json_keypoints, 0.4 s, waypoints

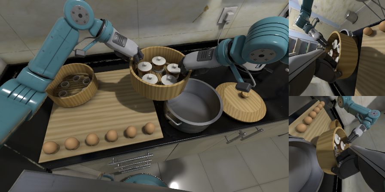R 503 -118 206, 43 -8 -90, 18 98 0, 1, tips 17 40 122, 22 55 123, 5 57 124. L 542 101 208, 43 -8 -90, 17 98 0, 1, tips 16 -40 122, 19 -56 124, 4 -56 123. Base. Head 6 54. Camera 148 8 535, 58 6 -81, 11 -99 0
{"right": {"points": [451.7, -108.7, 314.0, 501.3, -128.7, 206.0, 505.2, -107.9, 206.0], "thumb": [16.9, 39.8, 122.3], "index": [22.2, 55.2, 123.4], "middle": [5.2, 56.9, 123.9]}, "left": {"points": [491.0, 110.3, 316.4, 544.3, 111.3, 208.4, 540.7, 90.8, 208.4], "thumb": [15.5, -40.1, 122.4], "index": [19.2, -55.8, 123.9], "middle": [3.7, -55.9, 123.5]}, "base": [0.0, 0.0, 0.000], "head": [0.112, 0.948]}

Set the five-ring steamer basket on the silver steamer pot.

{"right": {"points": [420.0, -185.5, 318.8, 469.8, -204.8, 210.9, 473.4, -185.1, 210.9], "thumb": [19.0, 65.0, 110.0], "index": [20.3, 41.4, 117.1], "middle": [5.1, 48.3, 119.7]}, "left": {"points": [459.3, 33.5, 319.7, 512.4, 33.7, 211.7, 509.0, 14.0, 211.8], "thumb": [17.5, -64.1, 110.4], "index": [20.3, -39.3, 116.6], "middle": [4.4, -49.5, 120.1]}}
